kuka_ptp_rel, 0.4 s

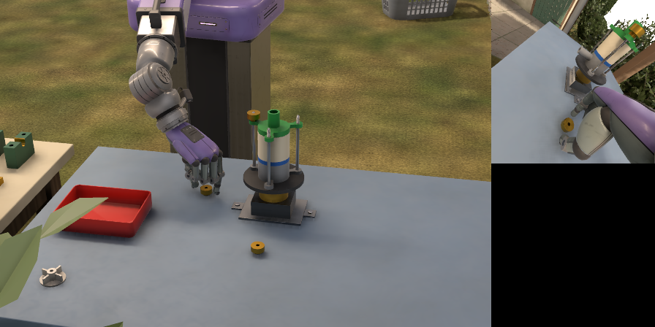R joints -17 70 47 39 -55 -77, 542 255 822, 1 1 -100, 27 96 1, 19, tips 15 21 122, 16 74 122, 6 36 86, -9 31 78, -18 32 69. Torso joints 702. Base. Camera 1735 777 1561, -83 -30 -47, -33 94 -2

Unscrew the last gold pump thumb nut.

PTP_REL {A1 -0.70, A2 8.04, A3 -13.0, A4 -3.19, A5 -5.99, A6 6.37}
GRIP(18.9)
